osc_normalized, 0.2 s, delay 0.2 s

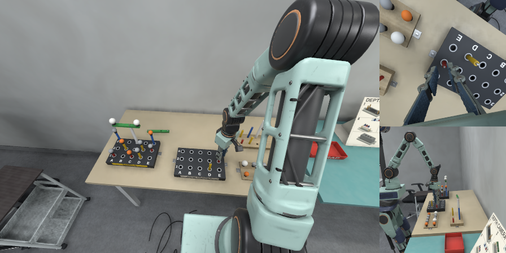R 410 2 98, 0 0 -100, -70 72 0, 25. Base. Camera -1 141 758, 67 5 -74, 7 -100 0

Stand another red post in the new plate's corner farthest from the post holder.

[0.087, -0.214, 0.039, 0.000, 0.000, 0.000, 0.64, 0.000, 0.000, 0.000]
